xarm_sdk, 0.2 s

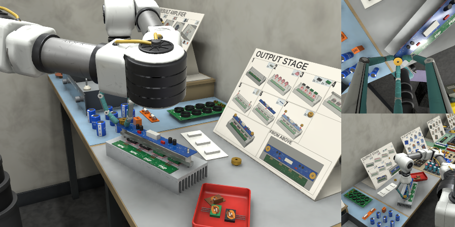R 361 -209 879, -1 0 -100, -92 -38 1, 29, tips 0 -21 199, 18 11 200, -18 11 200. Base. Camera -59 -1003 1246, 55 75 -36, 80 -59 0
arm.set_servo_cartesian([361.5, -208.8, 878.6, 179.7, 0.1, -67.5])
arm.set_gripper_position(139)
arm.move_thumb(0.0, -20.6, 199.0)
arm.move_index(17.5, 10.6, 199.6)
arm.move_middle(-18.0, 10.6, 199.7)
base.move(0.0, 0.0, 0.0)

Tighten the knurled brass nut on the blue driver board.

arm.set_servo_cartesian([361.5, -208.2, 879.0, 179.7, 0.2, -30.5])
arm.set_gripper_position(150)
arm.move_thumb(0.0, -21.6, 200.0)
arm.move_index(19.2, 10.6, 199.6)
arm.move_middle(-18.5, 11.1, 199.7)
base.move(0.0, -0.1, 0.0)
